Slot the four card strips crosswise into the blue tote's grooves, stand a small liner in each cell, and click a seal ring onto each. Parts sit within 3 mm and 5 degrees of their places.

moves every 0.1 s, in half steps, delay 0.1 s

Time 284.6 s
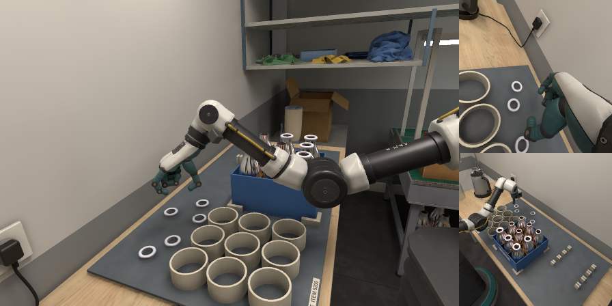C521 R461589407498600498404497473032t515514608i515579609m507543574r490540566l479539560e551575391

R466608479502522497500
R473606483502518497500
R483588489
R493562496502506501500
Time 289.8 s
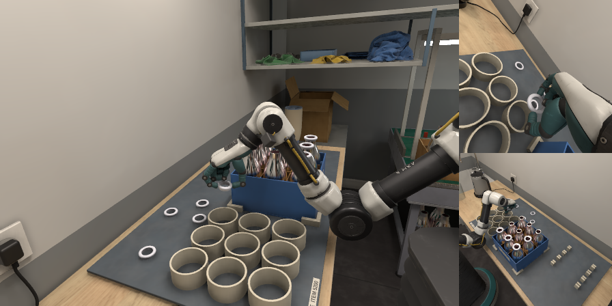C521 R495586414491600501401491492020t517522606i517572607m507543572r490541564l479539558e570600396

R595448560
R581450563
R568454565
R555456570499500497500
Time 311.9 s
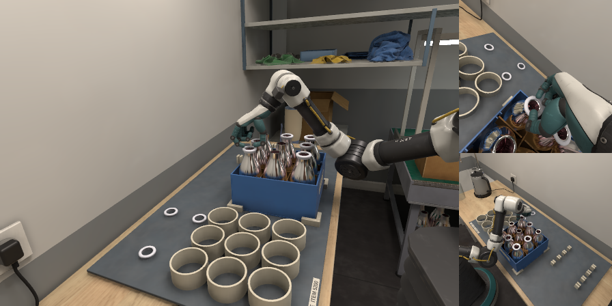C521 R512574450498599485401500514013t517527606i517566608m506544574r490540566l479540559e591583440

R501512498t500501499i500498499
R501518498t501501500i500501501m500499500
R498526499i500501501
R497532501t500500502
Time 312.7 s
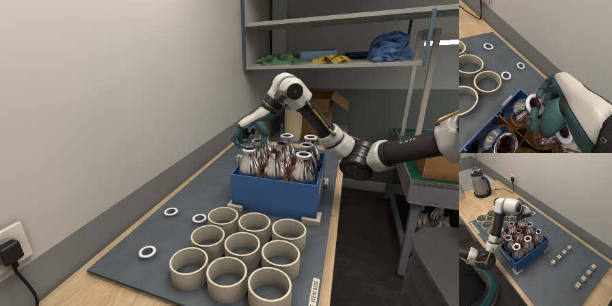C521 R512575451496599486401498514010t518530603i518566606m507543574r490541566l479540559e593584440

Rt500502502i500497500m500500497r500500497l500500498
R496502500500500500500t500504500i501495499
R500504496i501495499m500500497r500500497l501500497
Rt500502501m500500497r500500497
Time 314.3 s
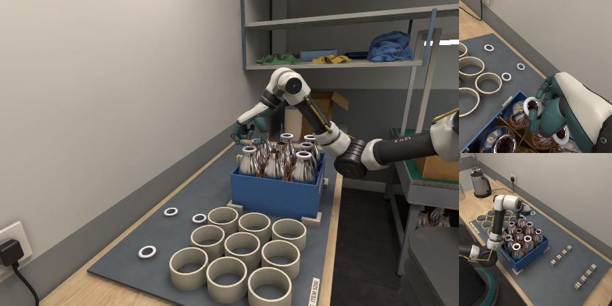C521 R512572450498599486401500514012t518527607i518566608m507543574r490540566l479540559e590582440

R501478503497498501500t499498500i499503500
R497458512497494501500t498487503i498514502
R491440537496482502500
R483438556492472505500
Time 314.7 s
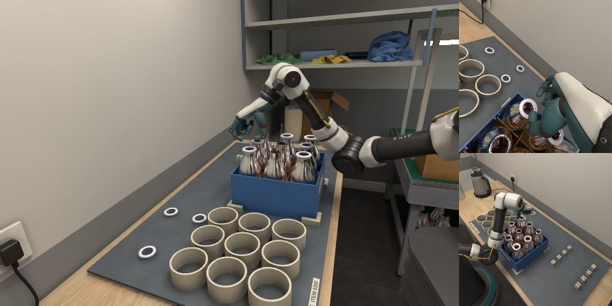C521 R511567452498599484401500511023t516520608i516574609m507543574r490540566l479540559e589580440

R479446567490466505500
R472460563492464505500
R456478539496464502500
R440492509500464500500
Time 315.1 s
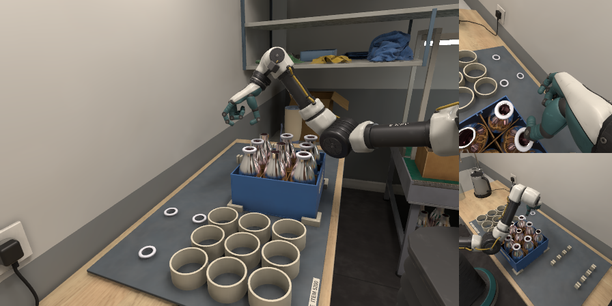C521 R506558464499598478401497489032t516515609i516580610m507543574r490540566l479540559e579565441

R426508472504466498500
R417520445508470495500
R416532427512476496500
R417536421514478497500
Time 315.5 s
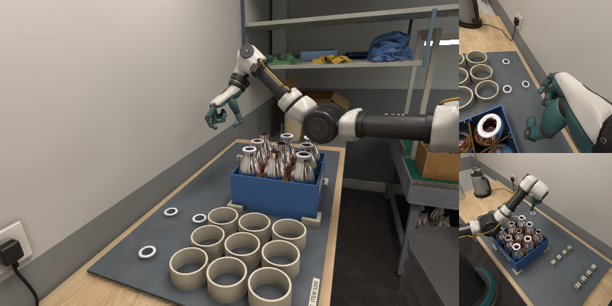C521 R492561459506598480406499467032t516515609i516580610m507543574r490540566l479540559e564550432

R426546422514480500500
R433552422513480501500
R446566425512482503500
R453574428513482506500
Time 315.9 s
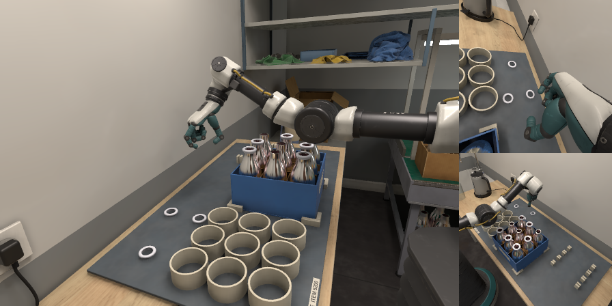C521 R477571445509599490411503454032t516515609i516580610m507543574r490540566l479540559e554546419

R468588435511482509500
R479594444510482511500
R488604455505486510500
R492606464505488508500
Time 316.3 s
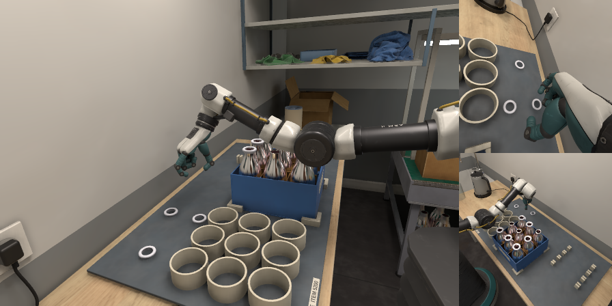C521 R471588434504600497417502444032t516515609i516580610m507543574r490540566l479540559e552558412

R497608475503492507500
R498604480
R500588488502498504500
R502564494
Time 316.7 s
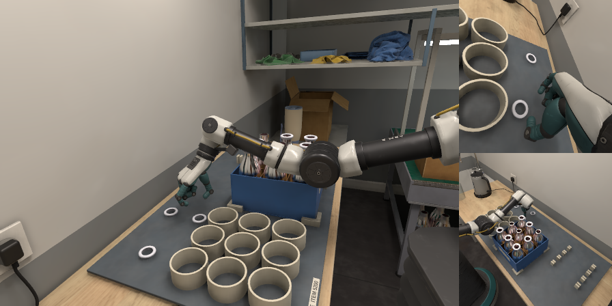C521 R469610429501600499420500440032t516515609i516580610m507543574r490540566l479540559e555571409

R502534497
hold
R502498497500500500500
hold
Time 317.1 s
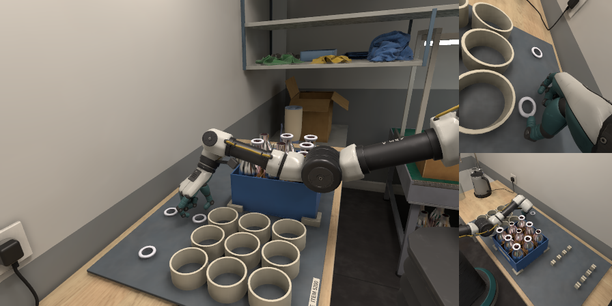C521 R469617429500600500420500440032t516515609i516580610m507543574r490540566l479540559e556574408

hold
R508512495
R512526493
R512534493
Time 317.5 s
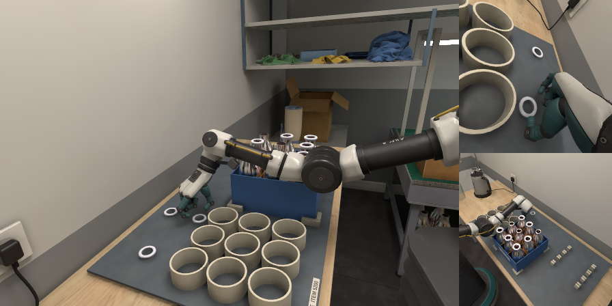C521 R470619429500600500420500440032t516515609i516580610m507543574r490540566l479540559e556574408

R508528495502500501500
R504516498
R502504497
hold
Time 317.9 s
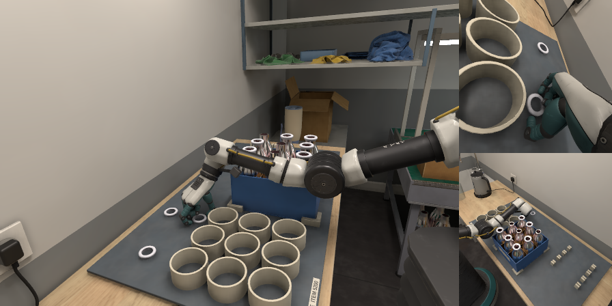C521 R471623429500600500420500440032t516514609i516580609m507543574r490540566l479540559e558578407

hold
Rt501504497i501495498
hold
Rt500504498
Rr500500499
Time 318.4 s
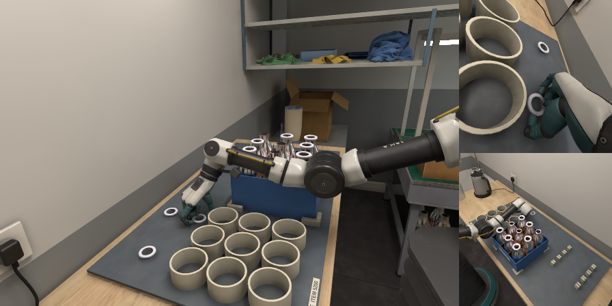C521 R471624429500600500420500440026t517518606i516575607m507543574r490540566l479540559e558577407

R504496498t500502500i500498500m500500498r500500497l500500498
Rt500502500m500500497
Ri500498500m500500497r500500497l500500497
Rt500502500m500500497r500501497
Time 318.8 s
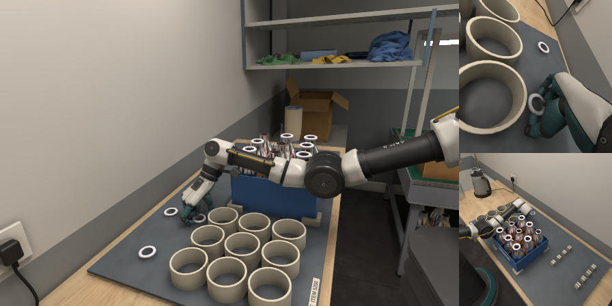C521 R471624429500600500420500440024t516520606i516574607m507543571r490540564l479540557e558578407

Ri500498500
Rm500501498
hold
Rt500502500
Rm500500501
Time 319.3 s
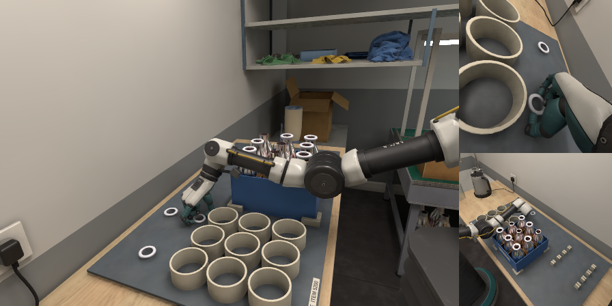C521 R471624429500600500420500440022t516521606i517573607m507544568r490541561l478540556e558578407

Rr500500501
R502488497t501501500m500499502l501500501
R502476497r500500502
R503450499m500500502l500500501
R503426502l500500501
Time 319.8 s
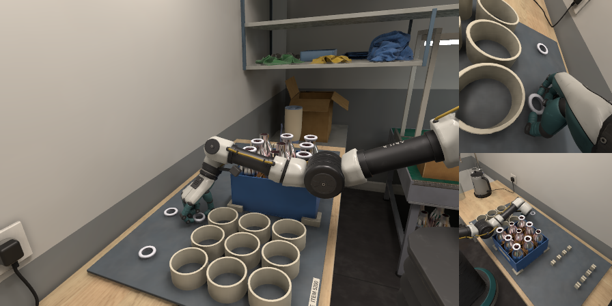C521 R471622429500600500420500440021t517522607i517573608m507543570r490541563l479540557e558578407

R505398508
R506382513
R507374523499500502500i500499500
R508376531r500500501
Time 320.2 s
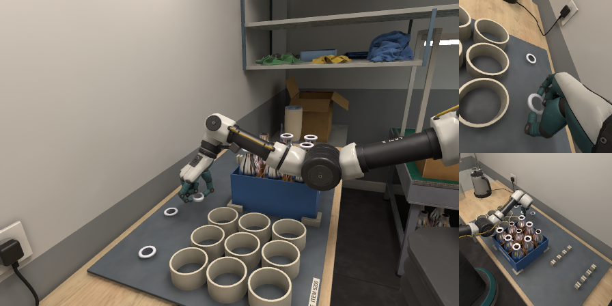C521 R471602431500600500420500440021t517522607i517573608m507544572r490541563l479540557e556573409

R512384545m500500501
R516388557499500502500
R524398567
R534406576499502502500
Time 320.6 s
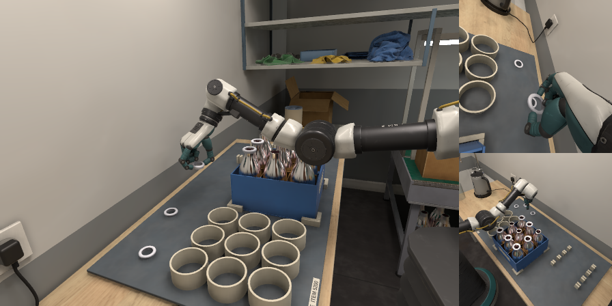C521 R473581441499600499420499440021t517522607i517572608m507544572r490541564l479540557e554558415

R552422578498504503500
R568436579l500500501
R587458576500504504500
R599472572500504504500
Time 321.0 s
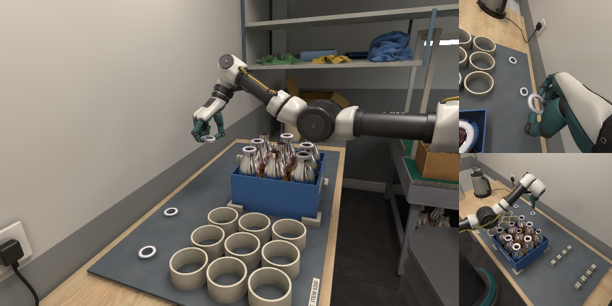C521 R483567457497600498419496441021t517522607i517572608m507544572r490541564l478540558e557546424

R608490564498504503500
R611496556498504503500
R616498545498502503500
R621496530499498502500
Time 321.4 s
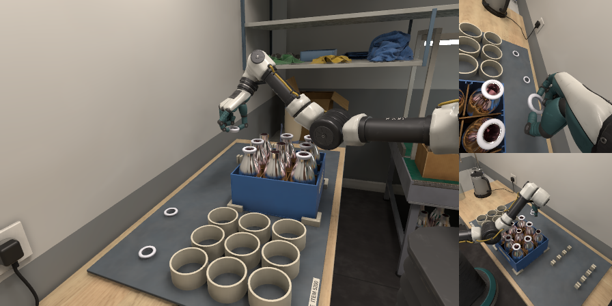C521 R503565470494600498417493444021t517522607i517572608m507544572r490541564l478540558e570557437

R621488503499492497500
R618484478502486494500
R609484451503480492500
R597488436504476490500
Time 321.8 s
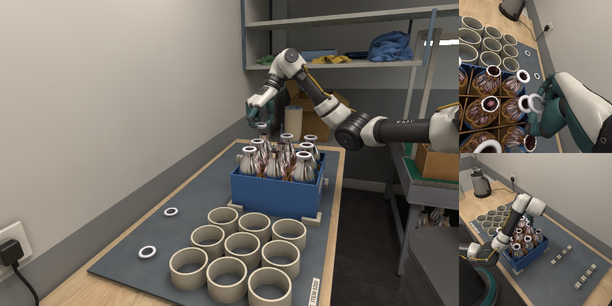C521 R526563470495600499421496439021t517522607i517572608m507544572r490541564l478540558e594564450

R570502442503480492500
R544514461499488494500
R519516481
R504506493498498499500
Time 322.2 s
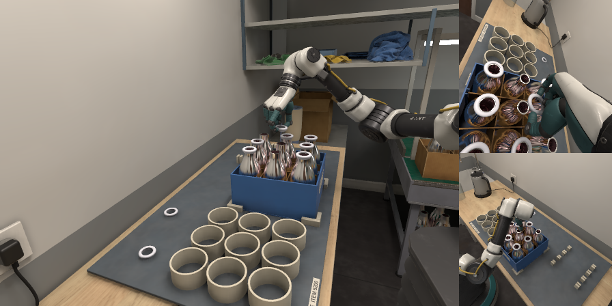C521 R539565461500600501428500430021t517522607i517572608m507544572r490541564l478540558e614560457

hold
hold
hold
R502514497
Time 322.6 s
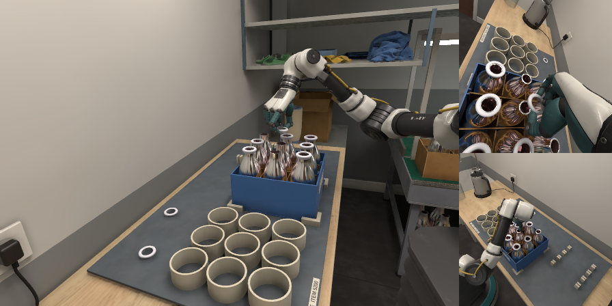C521 R539565461500600500429500430021t517522607i517572608m507544572r490541564l478540558e616560457

R502530497
R502542497
R500540496499500502500
R500534496
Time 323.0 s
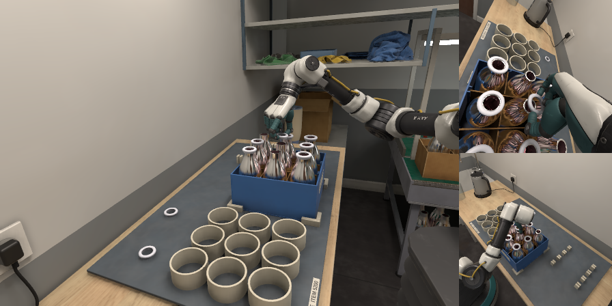C521 R539572461500600500429500430021t517522607i517572608m507544572r490541564l478540558e620559458

R499524497
R501512498
hold
hold
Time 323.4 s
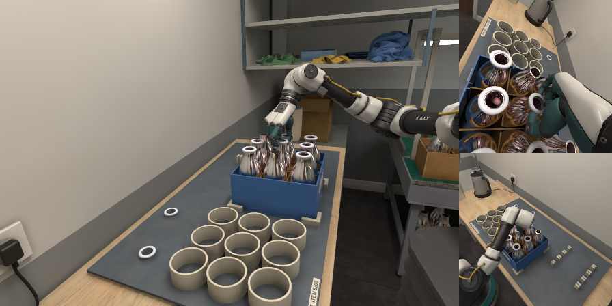C521 R539576461500600500429500430021t517522607i517572608m507544572r490541564l478540558e624559458

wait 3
Rt500499500i500501500
Rt500496500i500504500
Rt499495500i499504500
hold
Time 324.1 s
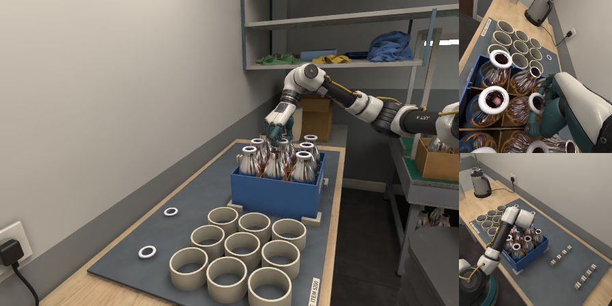C521 R539576461500600500429499430024t517520607i517575608m507544572r490541564l478540558e624558458

Rm500500501r500500501
Ri500501500l500500501
Rm500500501r500499501
Rm500500501
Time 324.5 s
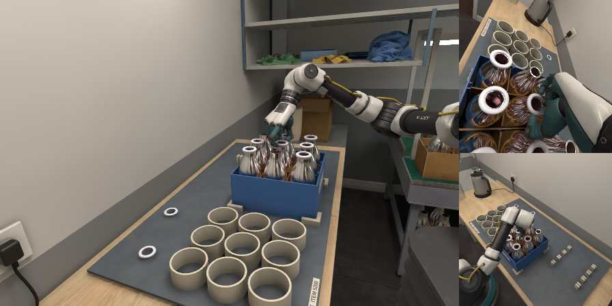C521 R539576461500600500429499430028t516517607i516577608m507544574r490540566l478539559e624558458

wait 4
R498490496t500499501i500501500
R498484496
R498480496t500499500i500501500
R499480497
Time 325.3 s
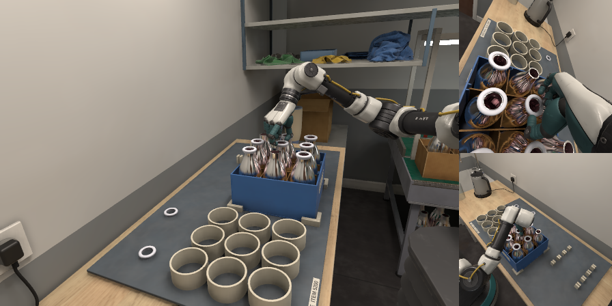C521 R538575461499600500429499430029t516516607i516578608m507544574r490540566l478540559e623559458

hold
hold
hold
Rt501505500i501494500
Rt501507500i500498500
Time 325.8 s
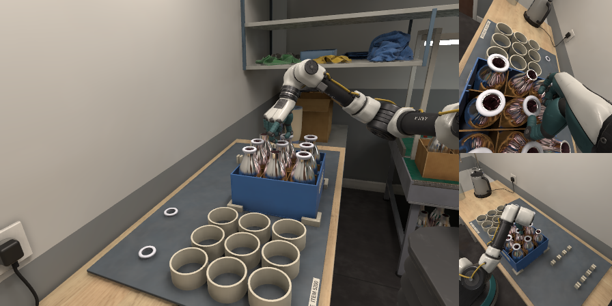C521 R538573461500600500429499430029t516516607i516578608m507544574r490540566l478540559e621559458

R500498496t500504499i500497499m500500499r500500499l501500499
Rt501507500i501495500m499500500r500500501l501500500
Rt501506500i501495500r500500501
R501498498t500501500i500495501m500500501
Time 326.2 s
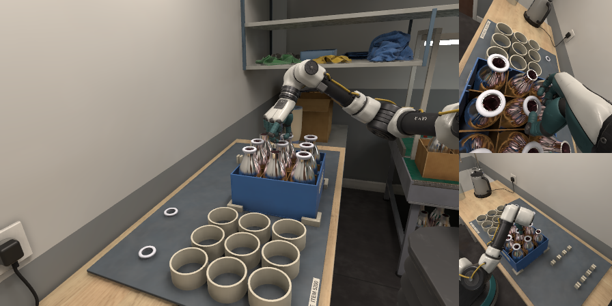C521 R538573460500600500429499430019t517524607i517572607m506544574r490540566l479539559e621559458

Rt500500499i500495500
Rt500500499
R501498498t500502500
R502500497t500499500
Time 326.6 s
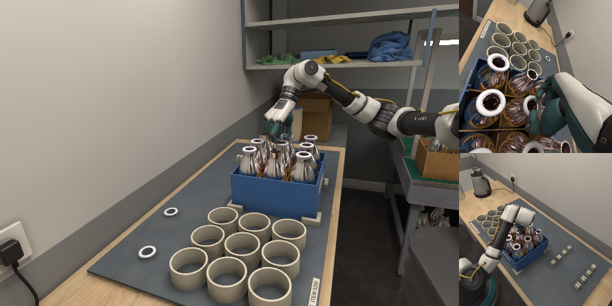C521 R538574461499600500429499430014t517526606i517566608m506544574r490540566l479539559e622559458

R501506498t500502500i501496499m500500498r500501498l500500499
R499512497t500501500i500499500m500500499r500501500l500499500
R498518499t500503499i500497499m500500499r500500499l500500499
R498522499t500501500i499503501m500500501r500500501l500500501
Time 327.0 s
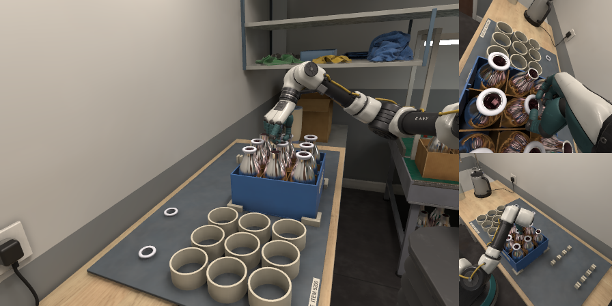C521 R538575461499600500429499430011t517528605i518564606m506544573r490541565l479539559e622559458

R499528502t501500501
R498534503i499504503
R496532502t501498503
Ri499502503
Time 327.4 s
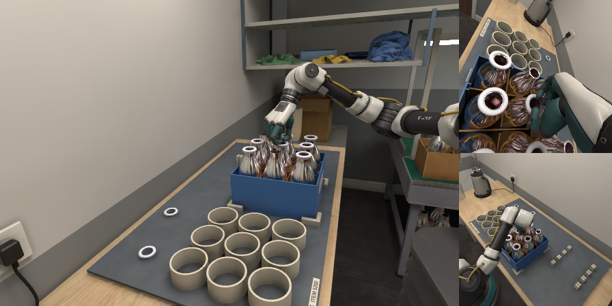C521 R539576461498600500429499430009t517530603i518565604m506544574r490541566l479539560e623559458

R494500501500500500500t501500503i500499503m500500499r500500498l500500499
Rt501503502i500497502m500500497r500500497l501500497
Rt501504501i500497501
Ri500496499m500500497r500500497l501501497
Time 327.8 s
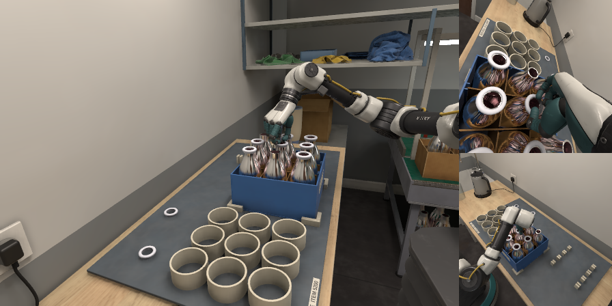C521 R538575461498600500429498430007t517532604i518563606m506544572r490541564l479539558e623559458

Rm500500497r500500497
Rm500500497r500500497l500500498
R499500497t500499501i500500501m500500497r500500497l500500498
Rt500497502i499502502m500500497l500500498
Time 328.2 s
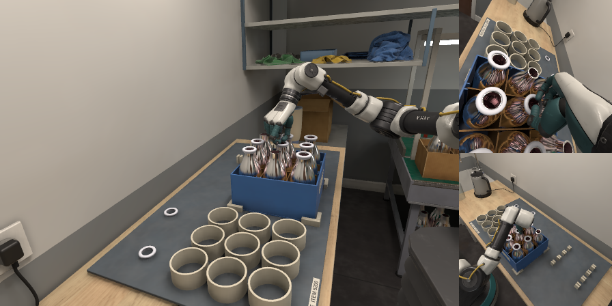C521 R538575461498600500429498430002t517535604i518560605m506544568r490540561l479540555e624558458

R499492497499500497500t500496502i499503502m500500497r500501498l500501498
R500486496m500501499l500501499
R500480496499500497500t500497501i499503501m500500501r499501501l500500501
R502478494501500498500t500496501i500503501m500500506r500499504l500499504
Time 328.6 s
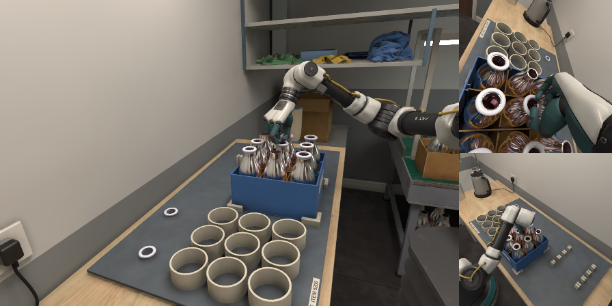C521 R538574461499600499429499430007t517531606i518563607m506544565r490541558l479541553e622559458

R502484494501500498500m500500506r500499504l500499503
Rm500500506
Rm500500504r500500502l500500502
R501496498r500500502
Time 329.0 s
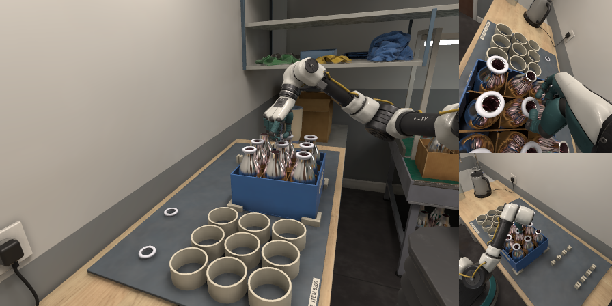C521 R538572460500600500429500430012t517528607i518566608m506544573r490540562l478540556e620560458

Rr500500502
R496486500r500500502l500500501
R486468500498502503500r500500502
R462450507494506506500l501500501
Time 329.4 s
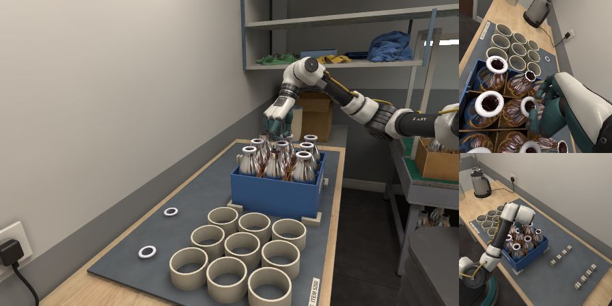C521 R538571461500600500429500430012t517528607i518566608m506544574r490540565l478540558e619560458

R435440513489512510500
R409440516487516513500
R395442512488518516500l500499501
R393444501489518514500
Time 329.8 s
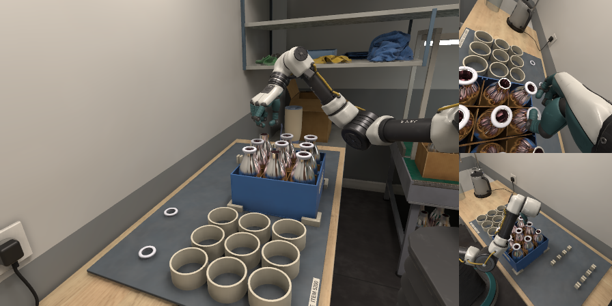C521 R524560464492599492423489437012t517528607i518566608m506544574r490540566l479540559e600564453

R393446486492516509500
R396448470496514507500
R399452454499512502500
R403458441501512498500
